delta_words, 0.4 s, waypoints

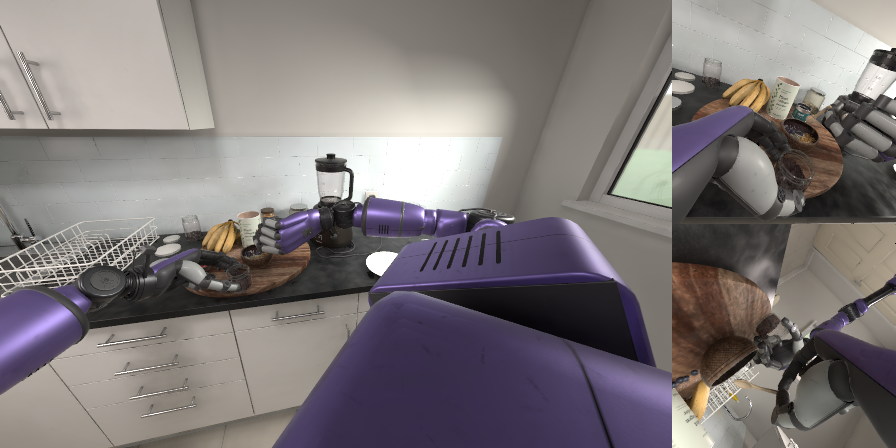R -291 373 759, -94 -3 35, -34 28 -90, 0, tips 29 71 195, 33 93 198, 12 79 110, -17 75 98, -39 74 89. L -356 498 643, 77 56 30, 36 0 -93, 74, tips 26 -30 218, 42 -132 219, 11 -129 219, -17 -75 98, -39 -74 89. Camera 569, 0 41 91, 100 -1 0

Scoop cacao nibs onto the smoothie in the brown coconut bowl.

R left 5 up 8 near 46 tipaway 2 ccw 15 tipright 6t505514493i502487491m500500500r500500499l501500500 L right 0 tipaway 0 close 15t500483498i499508498m500507498r499500500l501500500
